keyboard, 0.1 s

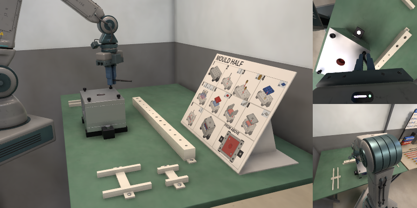R -188 256 1182, 1 100 0, 56 0 83, 10. Base. Camera 1263, -1 29 96, 100 3 0

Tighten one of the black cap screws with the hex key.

> x10
